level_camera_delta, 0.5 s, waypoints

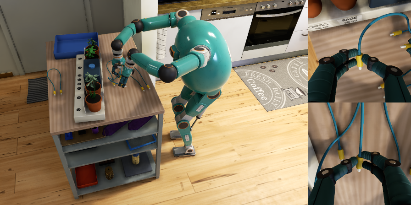R -203 1230 1513, 4 100 -6, 97 -2 23, 6, tips 0 -12 144, 12 11 146, -12 11 146. L -176 1166 1356, -35 94 -2, 8 4 100, 6, tips 0 12 144, 12 -10 146, -12 -11 147. Base. Camera 1293, 2 70 71, 100 -2 0

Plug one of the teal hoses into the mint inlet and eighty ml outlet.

R502424496500500500494t500529482i500476487m500474487 L543510497492530487494t500470481i500524488m500527486 B500500500
